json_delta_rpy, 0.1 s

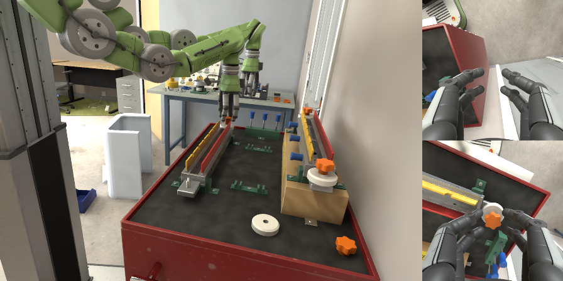R 505 200 1045, 0 0 -100, -18 98 0, 33, tips 19 -24 146, 18 25 146, -18 25 146, -18 -25 146. L 599 420 1088, 0 -1 -100, 40 92 -1, 30, tips 19 23 146, 18 -23 146, -18 -23 146, -18 23 147. Base. Camera 463 -734 1315, -1 93 -37, 100 3 5

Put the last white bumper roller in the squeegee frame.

{"right": {"position": {"x": 0.2, "y": 0.0, "z": 6.8}, "rotation": {"roll": 0.0, "pitch": 0.0, "yaw": 2.5}, "grip": 0.34, "thumb": {"thumb_x": 0.0, "thumb_y": -5.5, "thumb_z": 0.0}, "index": {"index_x": 0.0, "index_y": 5.2, "index_z": 0.1}, "middle": {"middle_x": 0.0, "middle_y": 5.1, "middle_z": 0.0}, "ring": {"ring_x": 0.0, "ring_y": -5.2, "ring_z": 0.0}}, "left": {"grip": 0.23}}
